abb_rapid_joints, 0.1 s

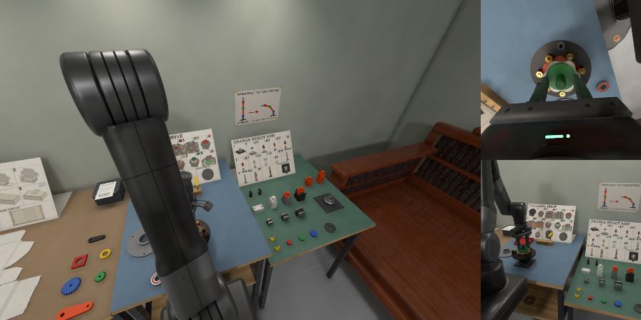R joints -13 27 119 0 33 -51, 376 8 115, 0 0 -100, -90 43 0, 48. Torso joints 482. Base. Camera -86 -29 740, 77 -27 -58, -33 -94 0
MoveAbsJ [-13.5,27.4,119.4,-0.1,33.4,-51.3], vmax, fine, tool0;
g_MoveTo 48.4;
Set_torso [481.7];
Set_base [0.0,0.0,0.0];

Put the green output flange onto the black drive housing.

MoveAbsJ [-13.5,27.5,119.2,-0.1,33.5,-51.2], vmax, fine, tool0;
g_MoveTo 57.6;
Set_base [0.0,-0.1,0.0];
